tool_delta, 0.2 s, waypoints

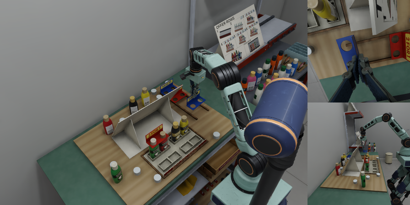R 170 1057 1131, -1 100 1, -69 -2 73, 1. Base. Camera 1239, -4 70 71, 100 6 0

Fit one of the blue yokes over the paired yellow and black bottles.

R540482469502500500499 B500500500
